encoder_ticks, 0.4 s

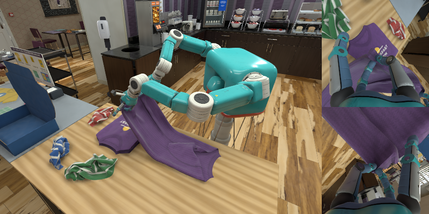R joints 113 22 -98 81 -95 85 -62, 533 -47 1091, 46 -33 -82, 66 -49 57, 0, tips 0 -5 121, 85 0 118, 0 8 120, -76 0 121. L joints 80 40 -60 68 -100 64 7, 666 135 1089, 46 -34 -82, 66 -48 58, 2, tips 0 8 123, 76 0 122, 0 -7 122, -85 0 117. Torso joints 497. Base. Camera 539 916 1590, -8 -83 -55, -99 11 -2
3333,2294,929,2975,970,3012,1337,0,0,-5,121,85,0,118,0,8,120,-76,0,121,2963,2503,1370,2825,907,2774,2131,2,0,8,123,76,0,122,0,-7,122,-85,0,117,497,0,0,2048

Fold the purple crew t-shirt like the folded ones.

3302,2286,985,2988,931,3063,1355,0,0,14,106,86,0,117,0,-19,99,-75,0,122,2951,2536,1371,2876,908,2784,2150,0,0,-17,106,76,0,122,0,24,96,-86,0,117,498,0,0,2048
